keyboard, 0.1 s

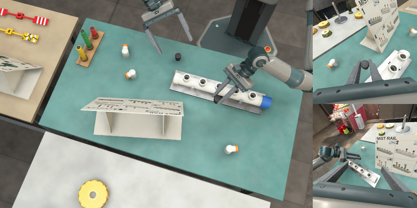R 32 1143 650, 44 65 -63, -89 41 -20, 128. L 225 1339 485, -54 74 -40, -59 1 81, 30. Base. Camera 1476, -4 94 33, 100 4 0

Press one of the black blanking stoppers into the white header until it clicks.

L> d5 r1 w17 x29
